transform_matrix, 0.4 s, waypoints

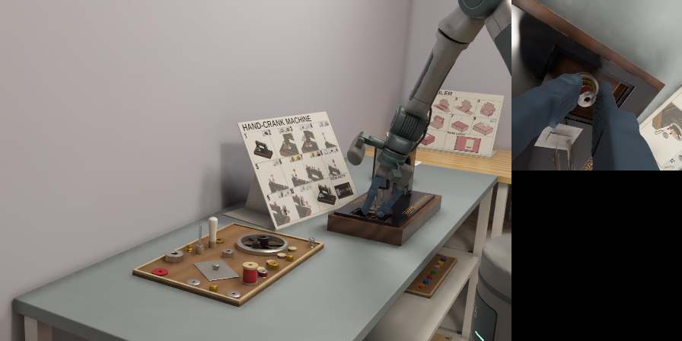R 360 -423 65, 30 -8 -95, 94 -12 31, 17. Base. Camera 498 1157 521, 10 -97 -23, -99 -11 5
matrix: 0.140 0.945 0.297 0.360 0.989 -0.121 -0.082 -0.423 -0.042 0.305 -0.951 0.065; gripper: 0.017
base: 0.000 0.000 0.000

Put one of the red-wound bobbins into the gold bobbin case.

matrix: 0.139 0.947 0.288 0.360 0.990 -0.122 -0.076 -0.422 -0.036 0.296 -0.954 0.062
